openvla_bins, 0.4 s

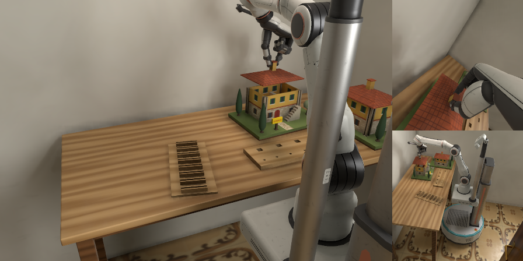R 318 -282 1320, 2 89 46, 90 -22 37, 6, tips 21 44 176, 23 80 178, 9 63 90, -14 60 80, -31 60 72. Base. Camera 621, -3 -89 -46

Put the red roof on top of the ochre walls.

136 147 141 128 132 131 0 128 128 128 128 128 128 128 128 128 128 128 128 128 128 128 128 128 128
